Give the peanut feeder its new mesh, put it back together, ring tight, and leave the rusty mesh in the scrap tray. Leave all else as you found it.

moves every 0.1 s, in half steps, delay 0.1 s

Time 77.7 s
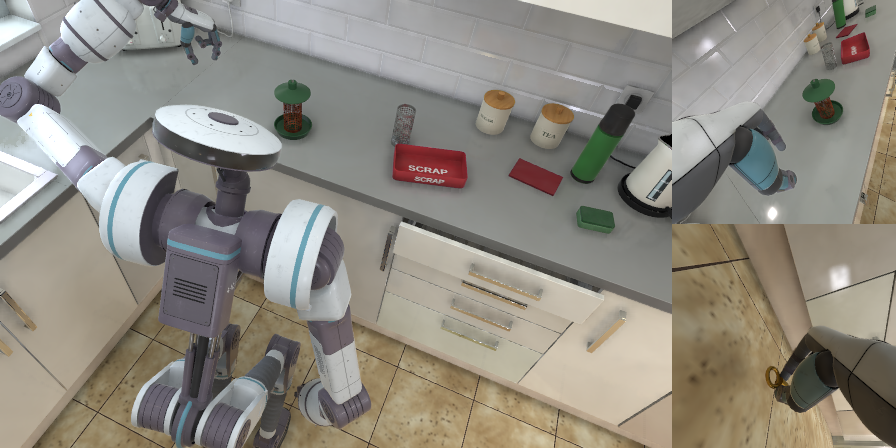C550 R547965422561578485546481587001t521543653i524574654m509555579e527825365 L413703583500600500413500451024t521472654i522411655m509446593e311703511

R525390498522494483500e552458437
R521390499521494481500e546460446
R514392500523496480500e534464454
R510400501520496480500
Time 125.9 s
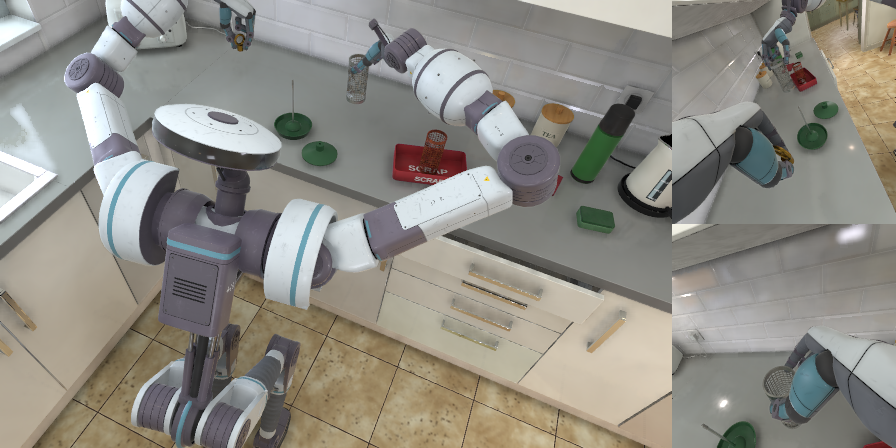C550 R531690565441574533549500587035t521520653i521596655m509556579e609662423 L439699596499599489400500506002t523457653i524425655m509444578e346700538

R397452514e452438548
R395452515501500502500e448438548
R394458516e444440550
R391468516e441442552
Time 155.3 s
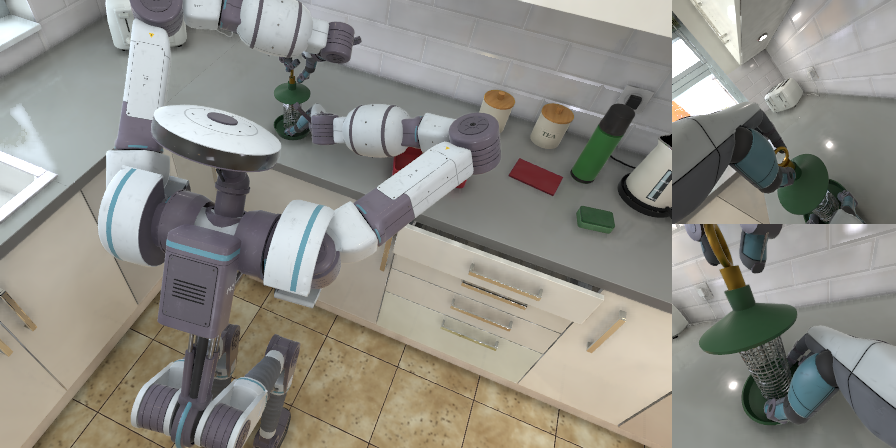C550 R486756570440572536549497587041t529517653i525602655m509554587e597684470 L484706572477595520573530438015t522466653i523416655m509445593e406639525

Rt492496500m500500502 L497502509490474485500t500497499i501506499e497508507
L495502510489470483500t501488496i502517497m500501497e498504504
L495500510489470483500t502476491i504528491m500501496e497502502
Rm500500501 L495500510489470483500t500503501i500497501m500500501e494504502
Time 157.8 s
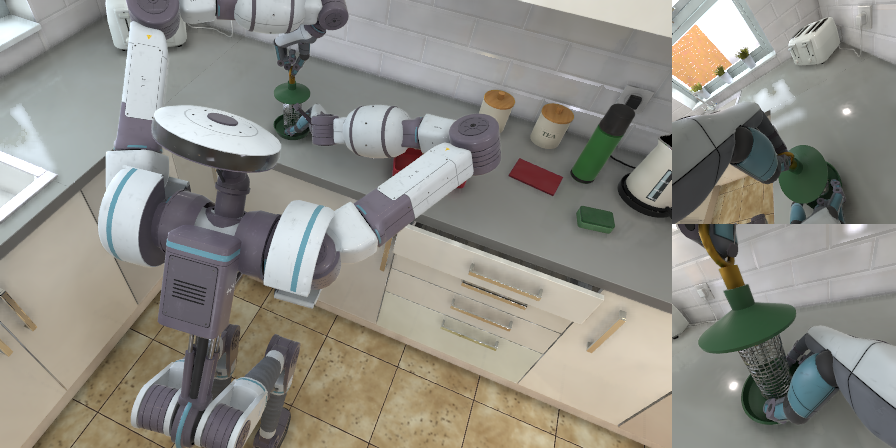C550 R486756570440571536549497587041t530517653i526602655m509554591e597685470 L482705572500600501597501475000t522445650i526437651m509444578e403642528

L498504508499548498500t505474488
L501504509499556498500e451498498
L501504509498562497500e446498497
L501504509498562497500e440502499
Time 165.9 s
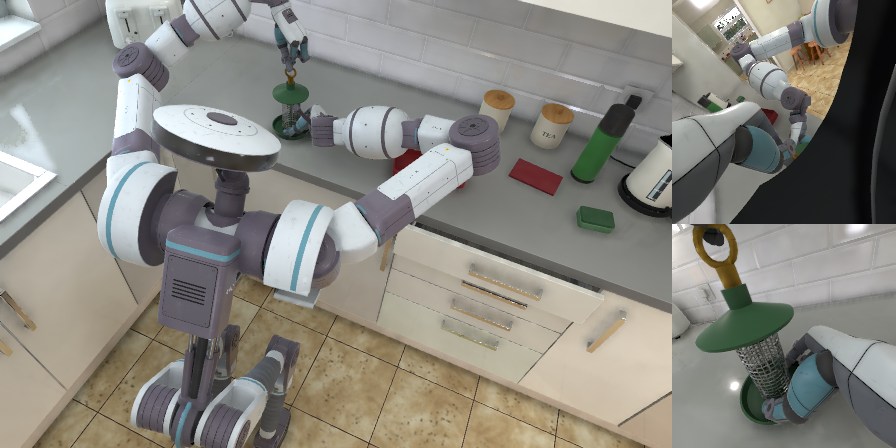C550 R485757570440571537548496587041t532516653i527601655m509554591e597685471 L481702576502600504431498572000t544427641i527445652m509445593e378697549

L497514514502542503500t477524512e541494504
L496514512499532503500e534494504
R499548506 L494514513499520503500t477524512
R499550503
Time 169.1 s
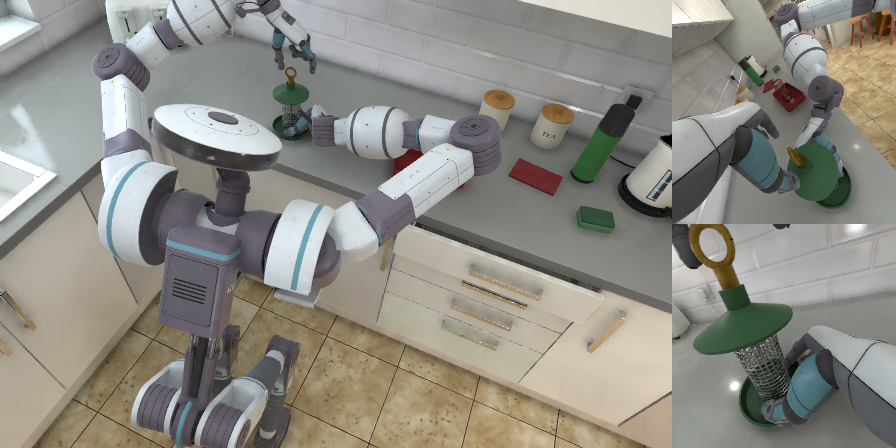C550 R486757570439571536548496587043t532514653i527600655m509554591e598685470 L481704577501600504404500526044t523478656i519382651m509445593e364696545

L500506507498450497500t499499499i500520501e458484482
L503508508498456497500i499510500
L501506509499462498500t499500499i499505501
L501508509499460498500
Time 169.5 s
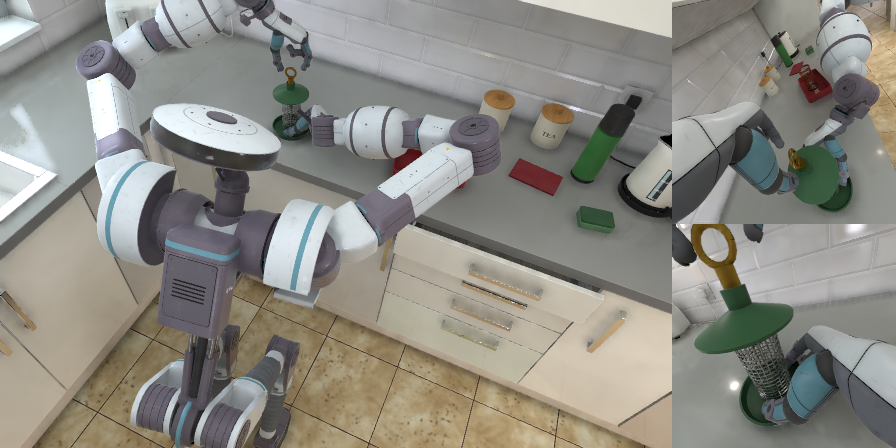C550 R486757570440571536548496587042t532515653i527601655m509554591e597685470 L481703576502600504400502494030t523476655i522406653m509445593e356693541

L501506509499450498500i499501501
L501508509498434497500e474466481
L501506509498420497500e481456481
L503508508498412497500t500500499i500501500e495448484
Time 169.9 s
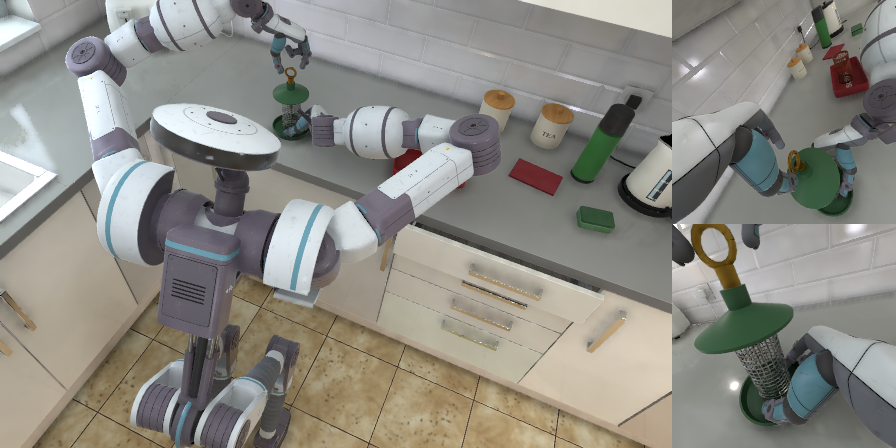C550 R486757570440571536548496587042t532515653i527601655m509554591e597685470 L480703577502600504410503456030t522476654i522407654m509445593e352689539

L503508508498408497500
L503508508499404498500
L502506511499400498500e555444505
L502506511499400498500e573438505
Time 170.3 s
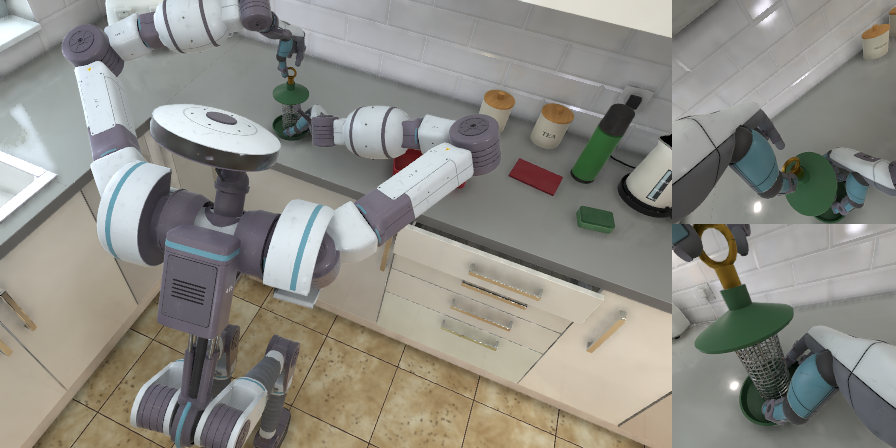C550 R485756570440571536548496587042t532515653i527601655m509554591e597685470 L480703576502600504455504411029t522476653i522408654m509445593e353679537

L502506511499400498500e585440507
L502508511497398499500e595450510
L502506511497398499500e602458510
L502508511497406502500e598442496
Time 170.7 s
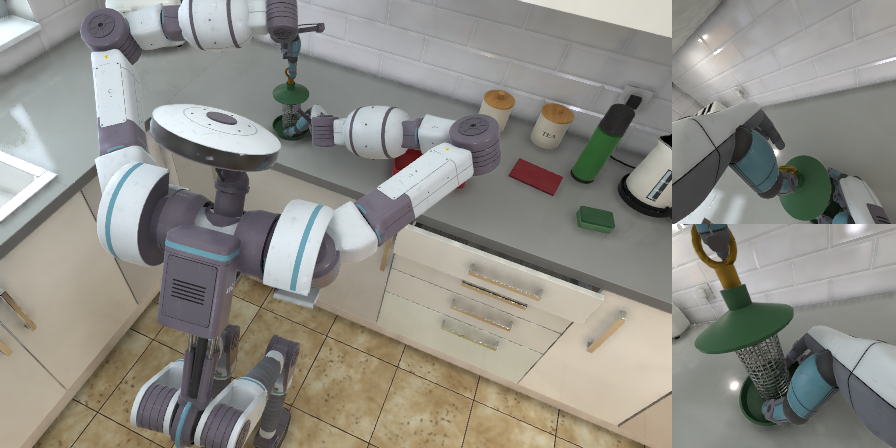C550 R485756570440571536548496587042t532515653i527601655m509554591e597685470 L480703577504600504524503403029t522476653i522408654m509445593e368669538

L501506509497420502500e583442489
L499508503498436501500t501500500i500502500e565450486
L498520489498448501500i501503500e549462487
L498524482498464504500i500504500e535468487
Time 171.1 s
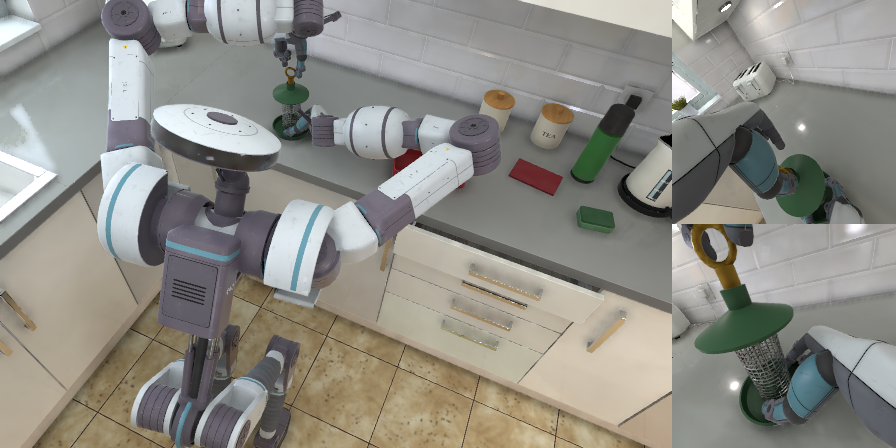C550 R485757570440571536548496587042t532515653i527601655m509554591e597685470 L480704576503600505569502428030t521478653i522409654m509445593e383659538

L501516490498482504500e521480491
L501508502i500503500
Li500503500
Li500503500
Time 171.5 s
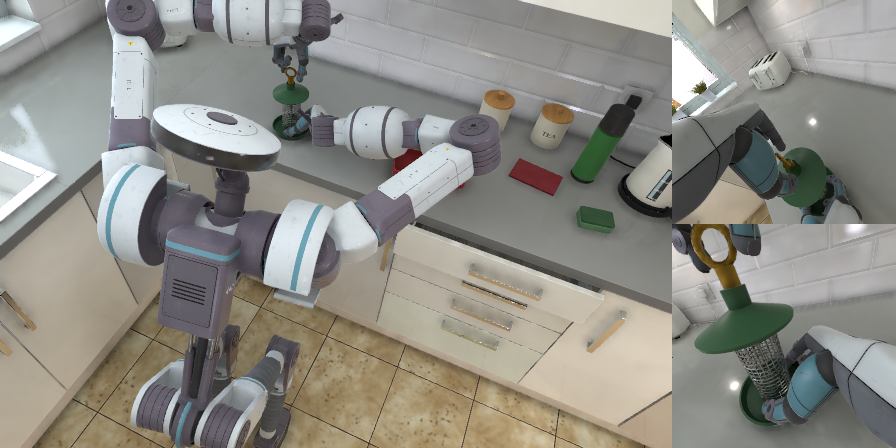C550 R485757570440571536548496587042t532515653i527601655m509554591e597685470 L480706572501600505577502437028t522478653i522412654m509445593e388654536

Li500503500
Li500503500
Li501503500
Li501503500
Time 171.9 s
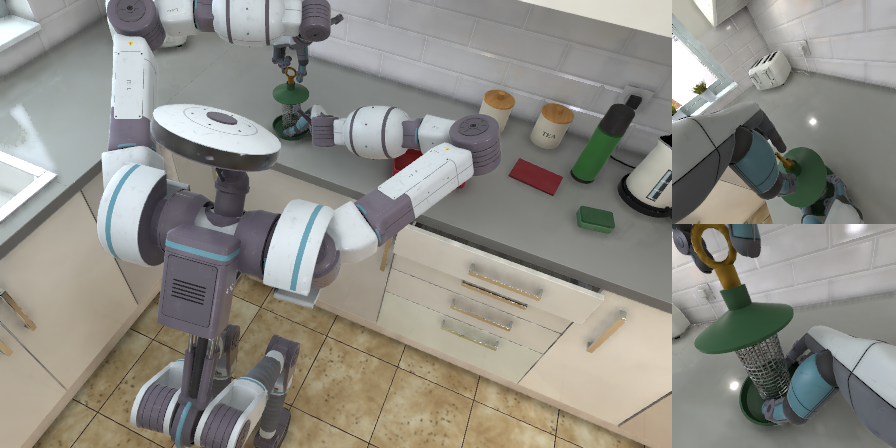C550 R485757570440571536548496587042t532515653i527601655m509554591e597685470 L480706572501600505577502436027t522477653i523416654m509445593e388654536

Li500503500
Li500503500
Li500503500
Li500503500
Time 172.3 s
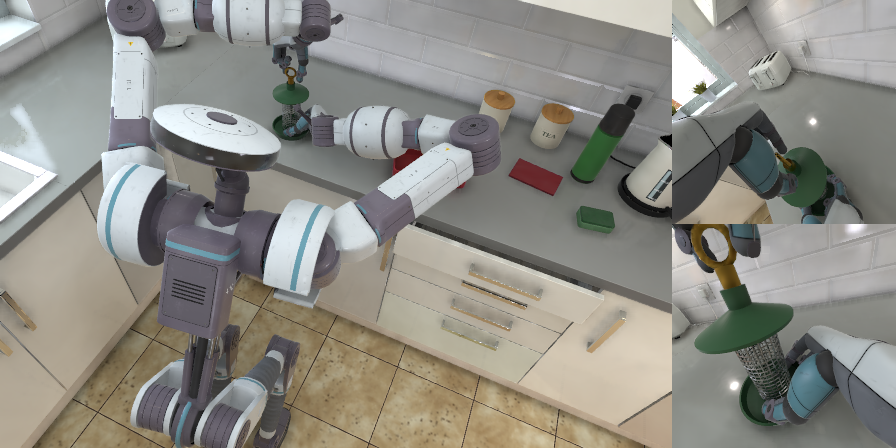C550 R485757570440571536548496587042t532515653i527601655m509554591e597685470 L480706572501600505577502436025t522477653i523419654m509445593e388655536

Li500503500
Li500503500
Li501503500
Li501503500
Li501503500
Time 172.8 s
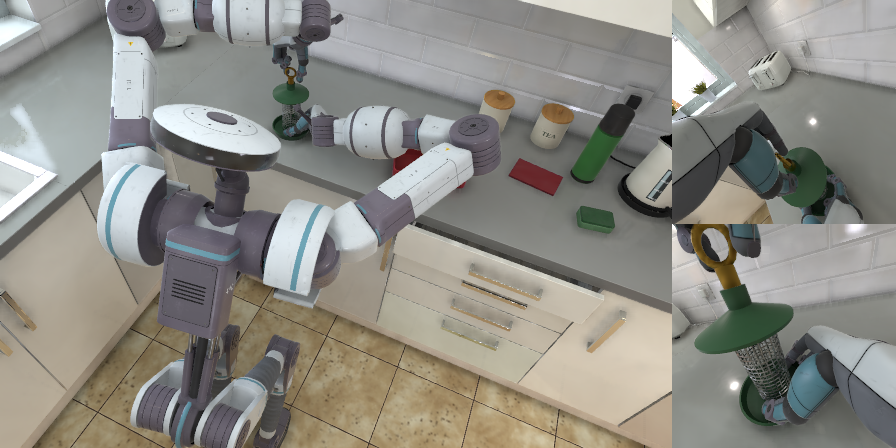C550 R485757570440571536548496587042t532515653i527601655m509554591e597685470 L480706572501600505577502436023t522477653i524423654m509445593e388655536

Li500503500
Lt500495500i500501500
L500508512t500484498i501511496m500500497
Lt502472494i504523491m500501496
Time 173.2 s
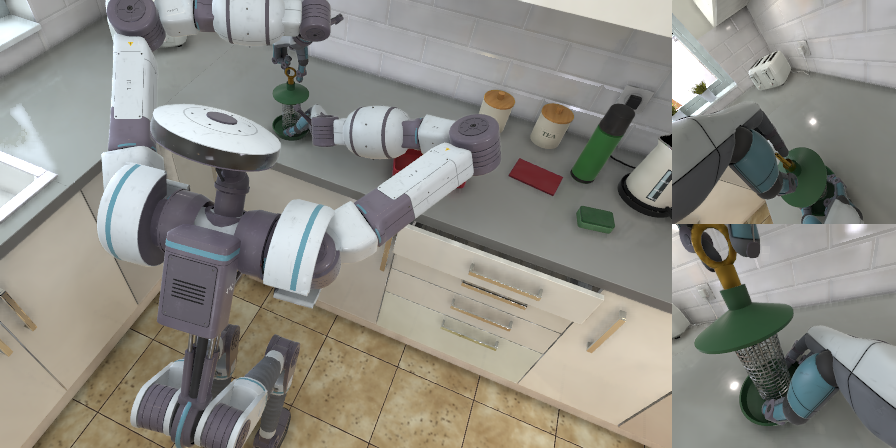C550 R485757570440571536548496587042t532515653i527601655m509554591e597685470 L480706572501600505577502436020t522475653i524425655m509445593e388655536

Lt503463489i506533485
Lm500500496
Lt505470490i504524488m500500496
L498506508t507469489i504524487m500500496
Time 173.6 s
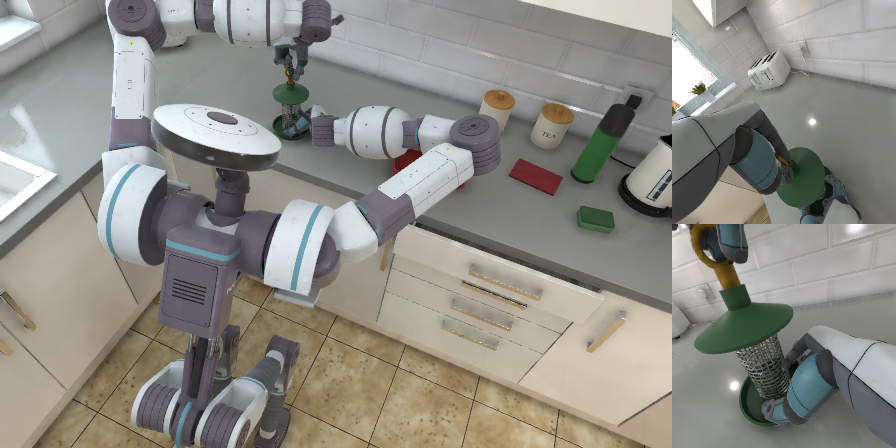C550 R486757570440571536548496587042t532514653i527600655m509554591e597685470 L481706573501600505577503436000t518463651i527439651m509446588e388655536

L498506508t507469489i505525488m500500496
Lt507468488i505526487m500500496
Lt507468488m500500496
hold
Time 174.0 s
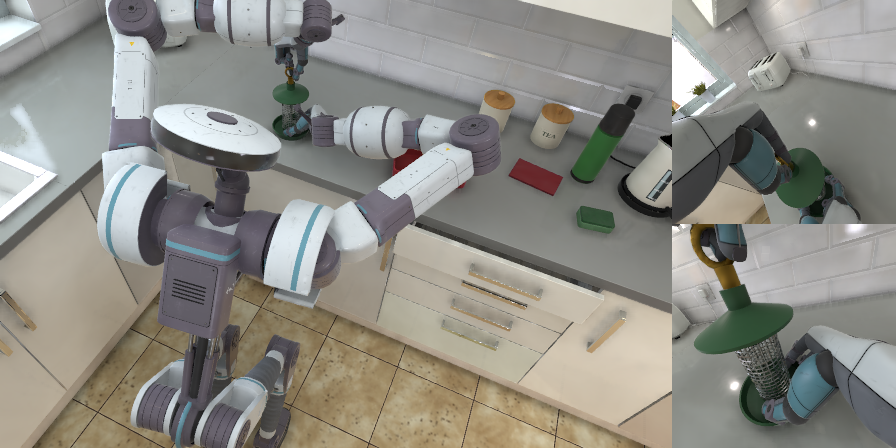C550 R485757570440571536548496587042t532514653i527600655m509554591e597685470 L481706573501600506577503436000t517463651i526440652m509446583e388655536

Lt509467488m500499497
L497506507497504499500t508488497i502512494m500500499
R496548505 L498504504496514500500t505510503i500497501m500500501
L498502504494524502500t505511503
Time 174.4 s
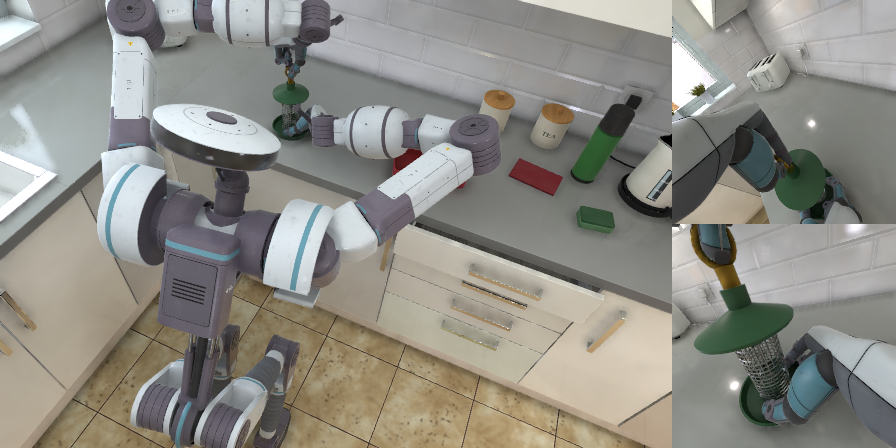C550 R485756570440571536548496588042t532514653i527600655m509554591e597685470 L480706573501600507575504434000t512453648i527443651m509445580e388655536

L498502504494532502500i499496501m500500502
L498504504496536500500t503507502i499496501
L499504506496538500500i499497501e459504496
L497504507496538500500t500504500i499495500
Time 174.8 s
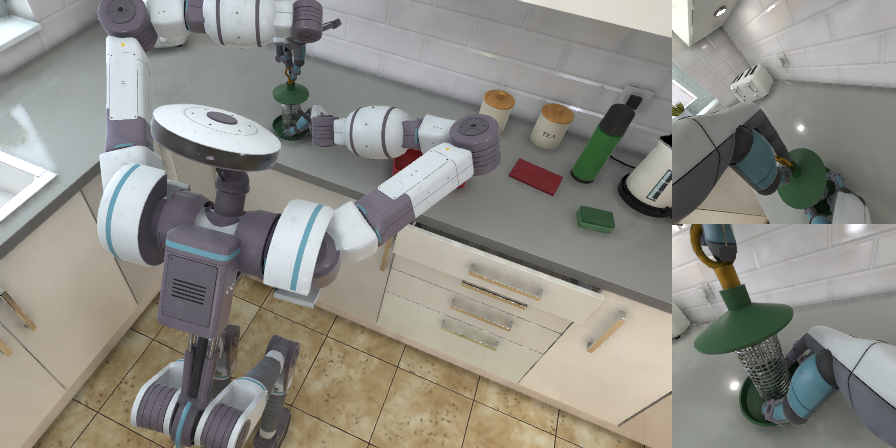C550 R485757570440571536548496588043t532514653i527600655m509554591e597685470 L480705573501600504559503419001t516464651i526440652m509446582e382656536

L499504506496538500500t500502500i499494500
L500506507497538499500t500501500i499495500
L500506507497538499500t501499501i499496501m500500501
L501504509497538499500t503497501i499491502m500500503e461510494
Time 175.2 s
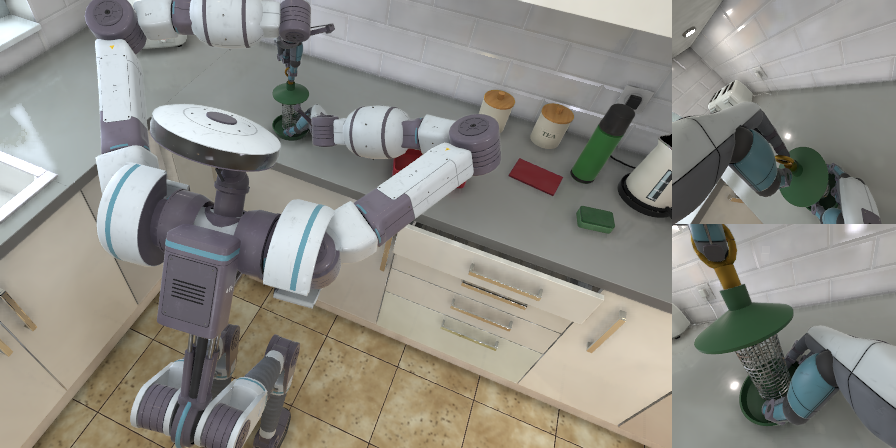C550 R485757570440571536548496588042t532515653i527601655m509554591e597685470 L480705573501600502536502407006t516466651i525434652m509446582e375658535

L501504509498538501500t504497501i499491502
L501502509498538501500t504497501i499491502m500500503
L501504509497538499500i499495501m500500503
L501504509497534499500
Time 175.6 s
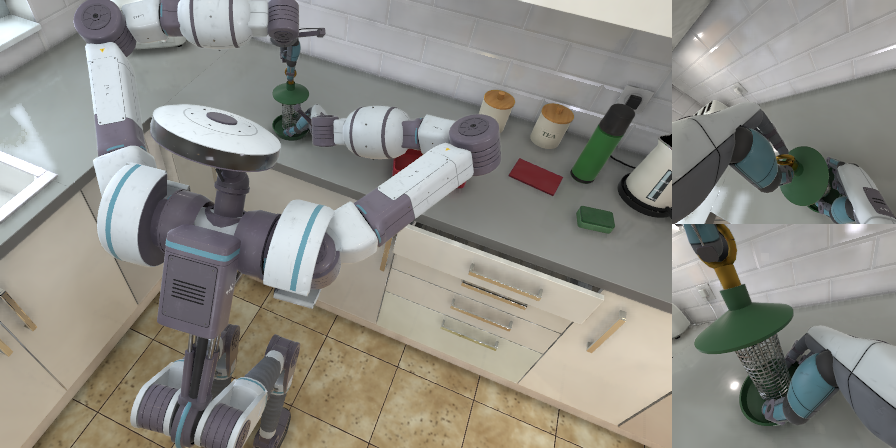C550 R485757570440571536548496588042t532515653i527601655m509554591e597685470 L480705573500600501510501401008t520463653i524424654m509446586e368660534

L501504509497530499500m500500503e473538510
L501506509497522499500i500499500m500500503e483542514
L501508509499512498500
Lm500500503
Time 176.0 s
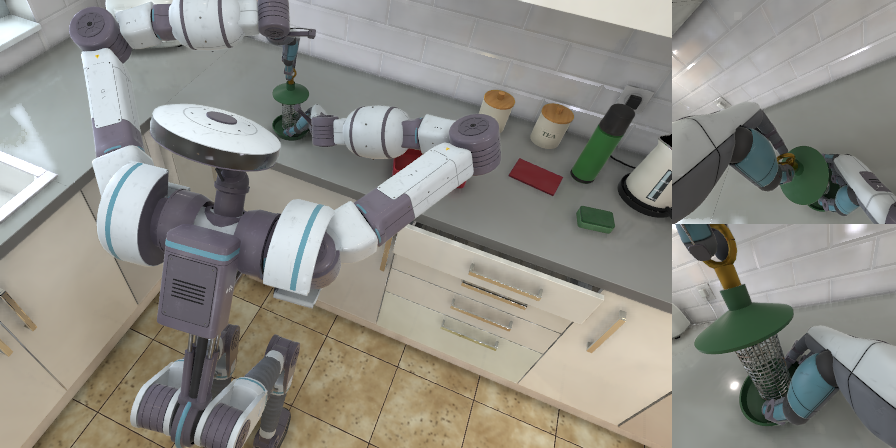C550 R485756570440571536548496588042t532515653i527600655m509554591e597685470 L480705573500600500491500400008t521462653i524422655m509446589e363667536

L503504508m499500503
L503506508498500501500
hold
L501506509t501499500m500500501
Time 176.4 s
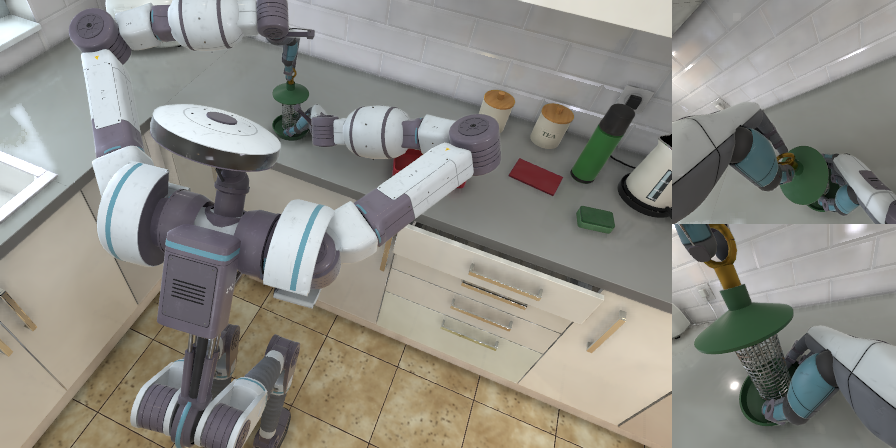C550 R485756570440571536548496588042t532515653i527601655m509554591e597685470 L480705572500600500490500400008t521462653i524422655m508446592e362668536

L502506511t500495500i500504500
L502506511498502501500
Lt500496500
Lt500496500i500504500
Lt500496500i500504500
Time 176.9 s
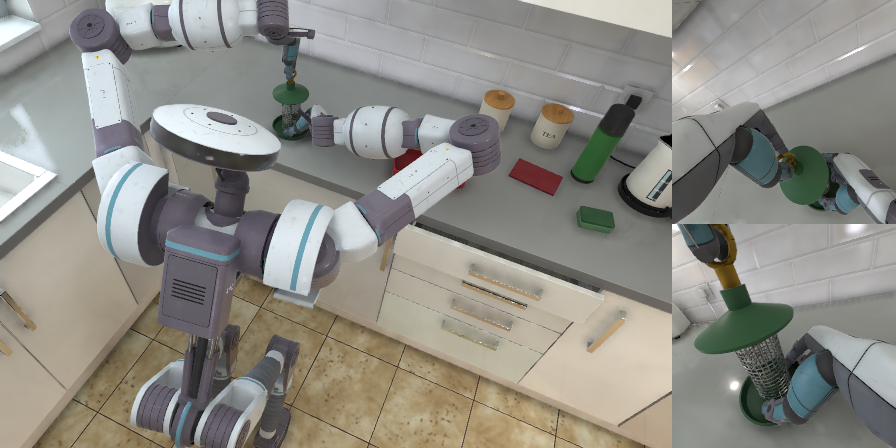C550 R485756570440571536548496588042t532515653i527601655m509554591e597685470 L480705572500600500490500401002t521458653i524425655m508446593e362668536

Lt500496500i500504500
Lt500496500i500504500
Lt500496500i500504500
Lt500496500i501505500
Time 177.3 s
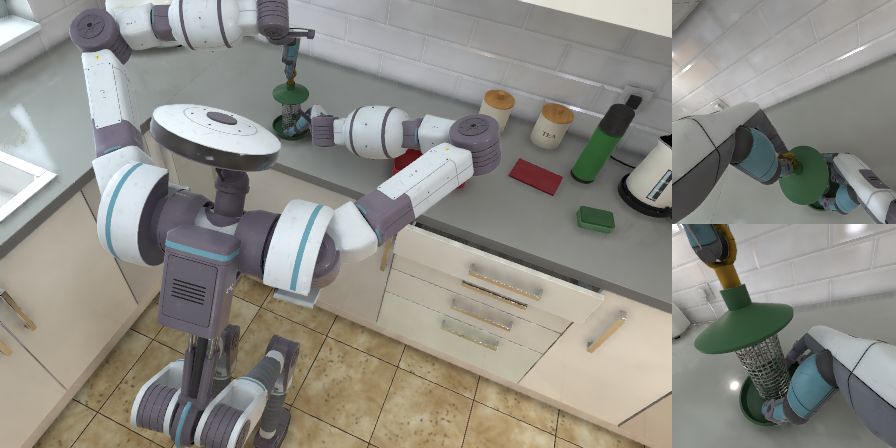C550 R485756570440571536548496588042t532515653i527601655m509554591e597685470 L480705572500600500490500401000t521453653i524430655m508446593e362668536

Lt500498500
Lt501492497i502509497m500500498
Lt503478492i504522491m500500496
Lt503474489i504525488
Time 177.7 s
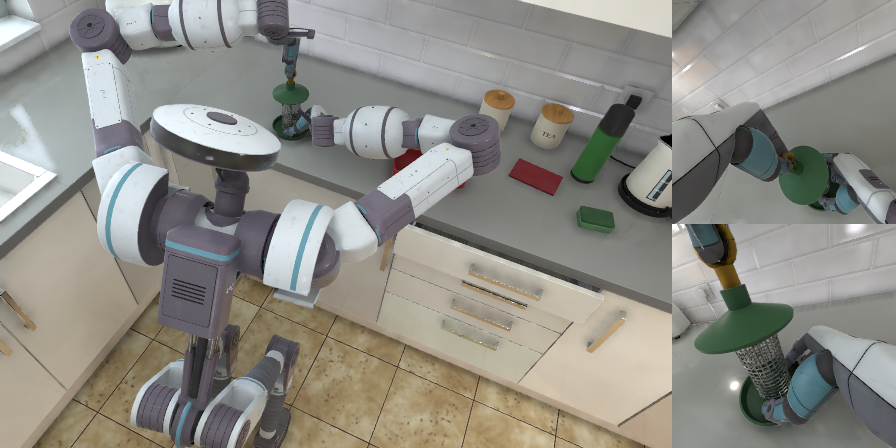C550 R485756570440571536548496588042t532515653i527601655m509554591e597685470 L480705572500600500490500401000t521451653i525434655m508446593e362668536

Lm500500496
Lt504469486i503531484m500500496
Lt504466484i504533482m500500496
Lt504469485i504530484m500500496
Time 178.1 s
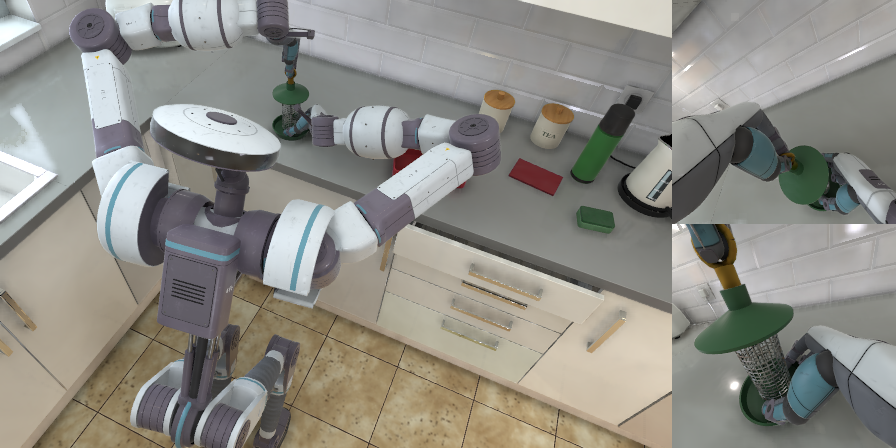C550 R485756570440571536548496587042t532515653i527601655m509554591e597685470 L480705572500600500490500401000t521448652i527436654m508446588e362668536

Lt504475489i504524488m500500496
Lt505472487i505527486m501500496
Lt505468485i505531484m501500496
L502506511497502499500t506467483i506532482
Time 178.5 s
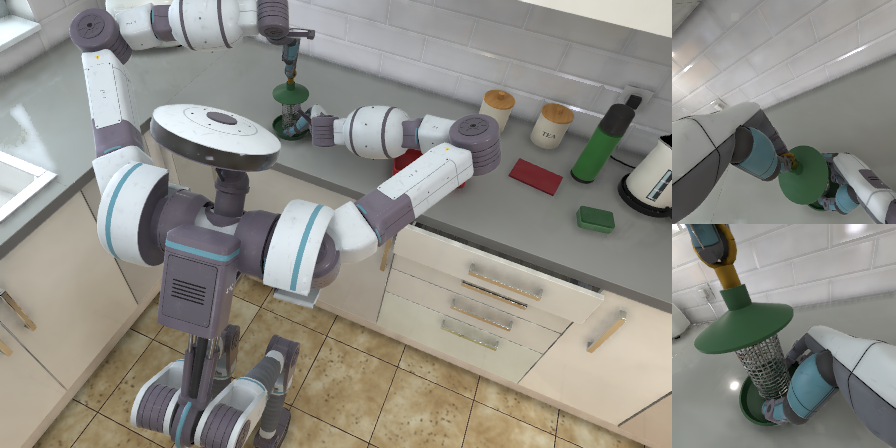C550 R485756570440571536548496587042t532515653i527601655m509554591e597685470 L480705572500600500490500401000t520448652i526436654m508446582e362668536

L502506511497512499500m500499498
L502506511500524500500m500499498
L501504509500536500500t506467484
L501504509499544498500m500499499
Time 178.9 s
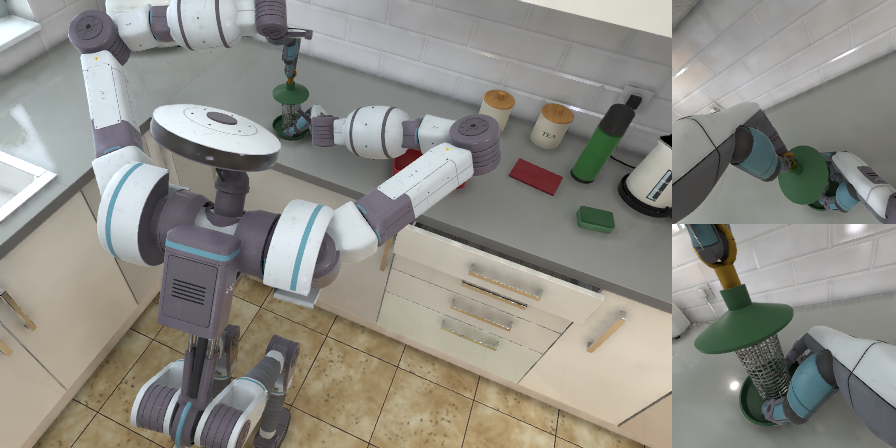C550 R485756570440571536548496587042t532515653i527601655m509554591e597685470 L480705572499600500482500402000t520448652i526437654m509445579e361669536

L501504509497548499500e466530498
L503504508499550498500e467528497
L503504508499550498500e469526496
L503504508498550497500
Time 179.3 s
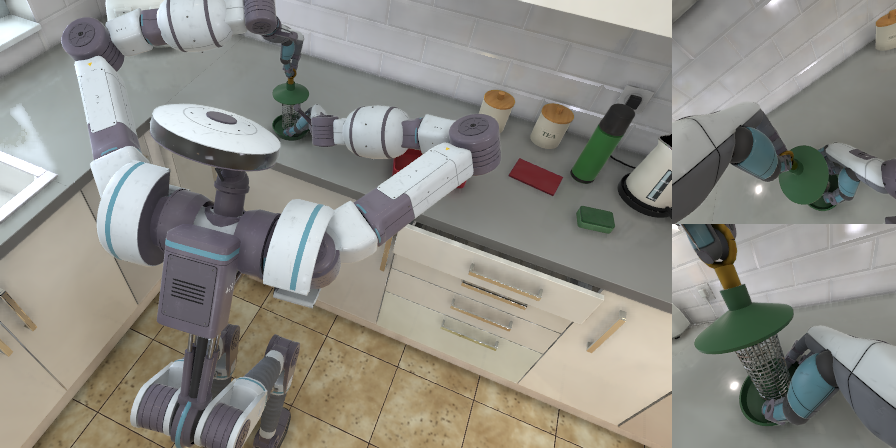C550 R485756570440571536548496587042t532515653i527600655m509554591e597685470 L480705573499600500453500412000t522448652i525436654m509444578e354675536

L503504508496552498500
L504504507497550499500
L504504507497538499500i507534482
L503506508500484500500t500466483
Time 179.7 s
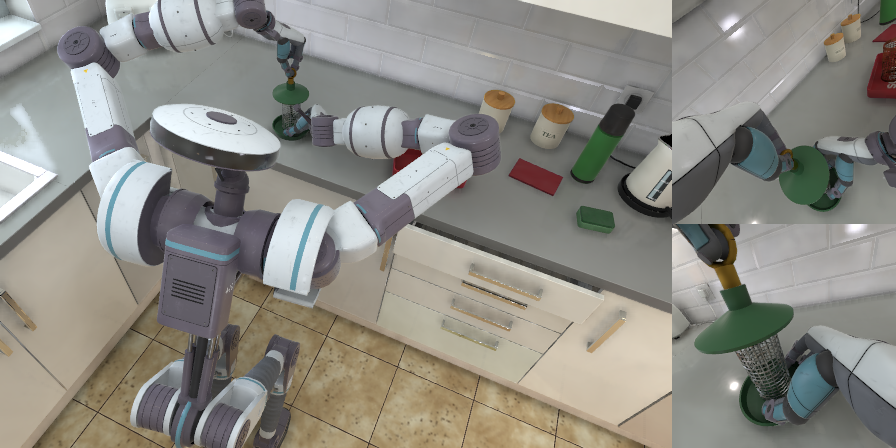C550 R485756570440571537549496587043t532514653i527600655m509554591e597685470 L479705573499600500426500432000t526449653i525434654m509444578e350681536

Lt498466483
hold
hold
hold
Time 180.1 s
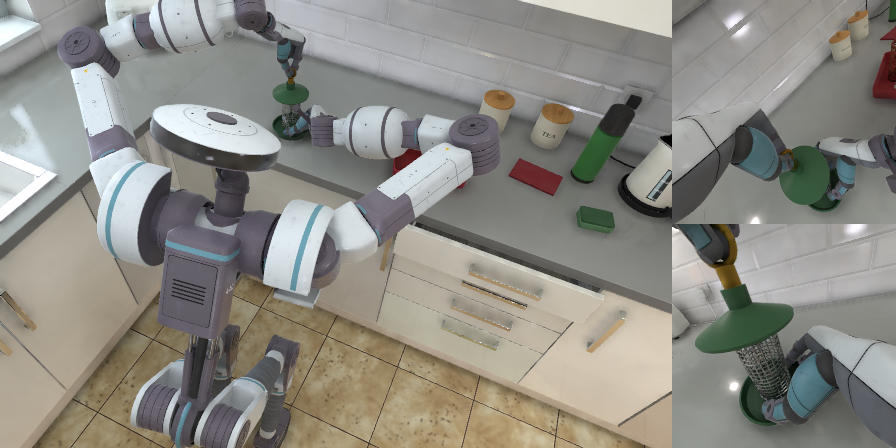C550 R485756570440571537549496587042t532515653i527601655m509554591e597685471 L479705573500600501432501427000t525448652i525435654m509444578e351680536

L504504507498492501500t499482493i503518492
L504506507498482501500t500501500i500501500e505482497
L504506507498474501500i500499500
L503506508498468501500
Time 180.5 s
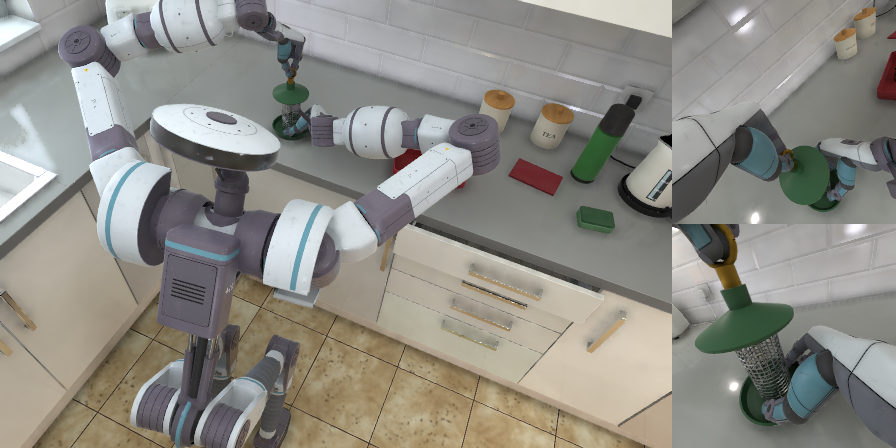C550 R485756570440571537549496587042t532515653i527601655m509554591e597685470 L479705573500600501436500423000t525449653i525434654m509444578e351679536

L503506508498464501500t500501500i500498500m500501502
Rt490498500i496502500 L503508508498462501500t500502500
R498542504i496503500m500500501e494514513 L503508508498466501500t498506500i499494500m500501505
R499536506t490497500i496504500e497512509 L502506511500474500500t498502500i499498500m500501507
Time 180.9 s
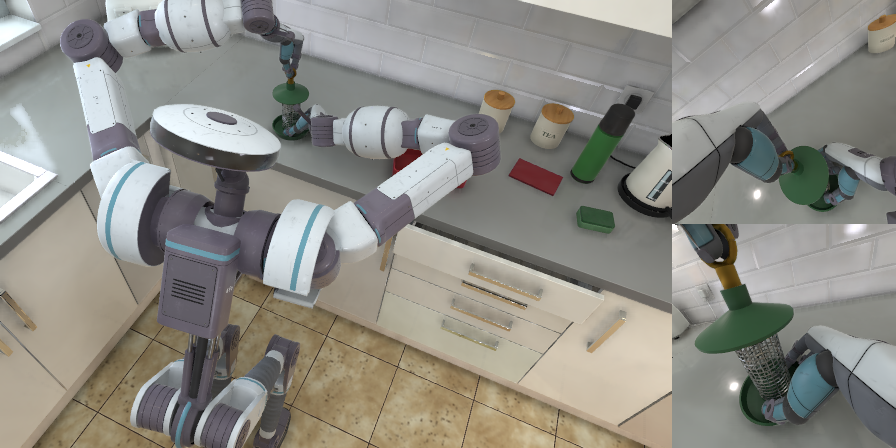C550 R485756570440571537549496587042t532515653i527601655m509554591e597685471 L480705573500600500456500410000t525452653i525432655m509445580e355675536

R497522507t490496500i496504500m500500502e495502508 L501498509500486500500t498504500i499495500m500501507e511484498
R499504506t490496500i496505500 L500492507t498506500i499494500m500500503
R499482503t488495500i495506500 L496472505t499510500i499491500m499500505
R508462497i495506500 L491466501499504503500t499512500i499489500m499500503
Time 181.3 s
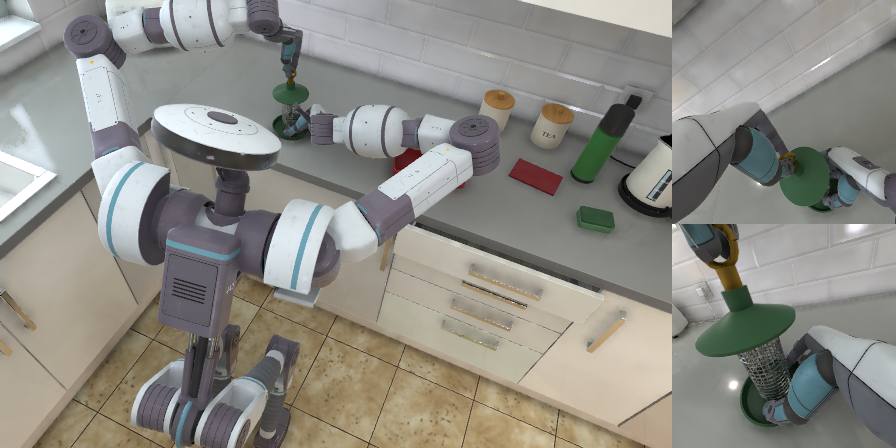C550 R485756571440572535549498587044t528513653i525601655m509554593e597685471 L480703573500600500467500406000t523457653i524426655m509446587e357672536

R522442486t492497500i495505500 L473456491500510500500t499512500i498488500
R539436475t499500500i497502500 L455456482500516500500t499512500i498488500m500500503
R553436464t502501500i501499500e534468421 L429466472500522500500t500512500i499489500e426508470
R564436459e540474407 L412474467500530500500t500512500i499489500e407520460
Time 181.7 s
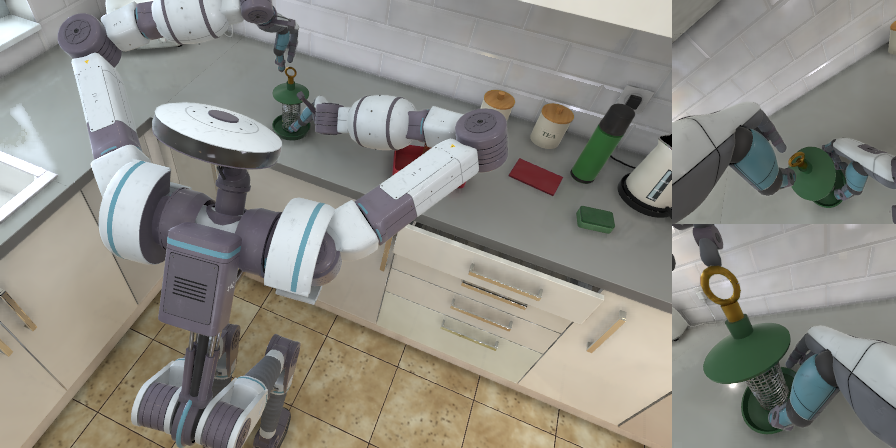C550 R489746568440573534549500587051t518509653i520608655m509554593e599677464 L475696572500600500461500408021t521471653i522413655m508446590e352671533

R570432457i502498500e539476398 L402482463499534498500t500512500i499489500e400534455
R567426457 L401482464497534499500t500510500i500491500e400540453
R562422455i500499500 L409486466497530499500t500506500e416536454
R558420458 L422488472497526499500e430530457
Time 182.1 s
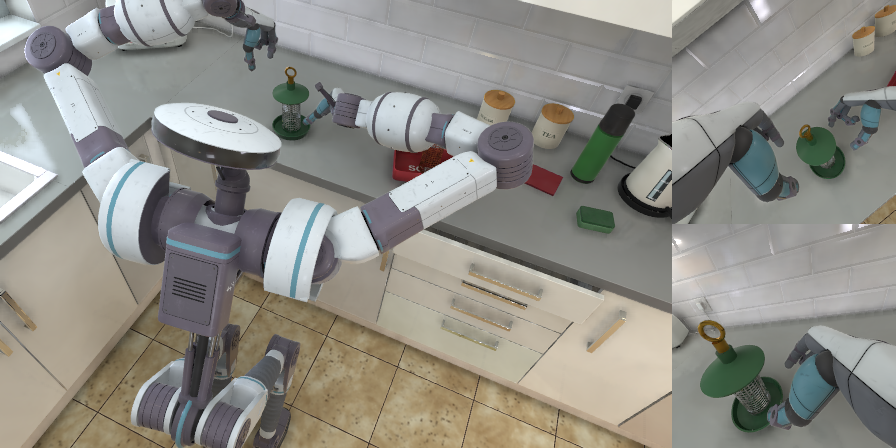C550 R502733560440573534549500587049t521510653i522606655m509554593e607672444 L456691565500600500442500418042t521485653i521399655m508446593e333676524

R552424462 L445492478497520499500i500499500
R546434468 L465496487497514499500
R533454477 L485498495
R520472487
